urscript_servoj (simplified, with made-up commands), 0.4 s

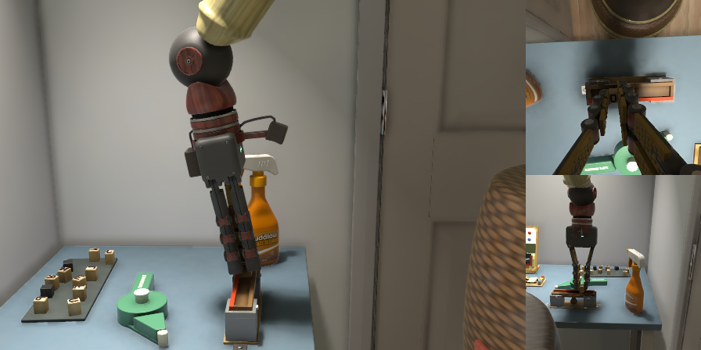R joints 30 1 73 68 -4 48 -14, 431 -249 81, -18 4 -98, 23 97 0, 12. Torso joints 128. Base. Camera 542 492 381, -18 -95 -24, -98 19 -1
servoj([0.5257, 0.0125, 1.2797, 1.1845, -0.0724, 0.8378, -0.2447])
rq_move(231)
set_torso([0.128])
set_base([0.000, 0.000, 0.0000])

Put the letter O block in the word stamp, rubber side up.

servoj([0.5524, -0.1115, 1.3484, 1.2794, -0.0201, 0.6551, -0.3102])
rq_move(255)
